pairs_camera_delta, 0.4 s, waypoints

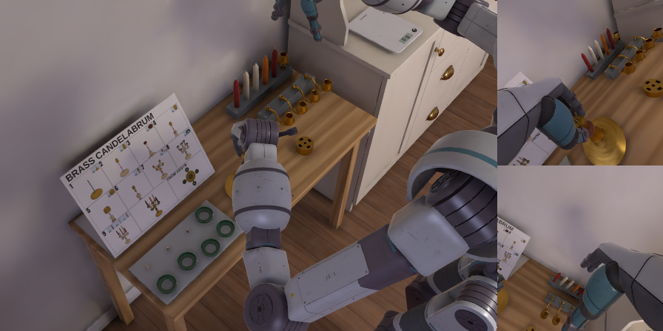R 132 -385 1575, 1 61 79, -75 -53 41, 119, tips 21 -14 152, 30 130 154, 6 130 155. L -1 -31 1705, 1 61 79, 44 71 -55, 24, tips 22 -36 153, 31 -81 154, 6 -80 154. Base. Camera 1485, -1 -61 -79

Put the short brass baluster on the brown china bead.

L: position x=+0 y=+0 z=+0 grip=+11 thumb thumb_x=+0 thumb_y=+7 thumb_z=+0 index index_x=+0 index_y=-8 index_z=+0 middle middle_x=+0 middle_y=-8 middle_z=+0 | base forward=+0 left=+0 turn_left=+0.0
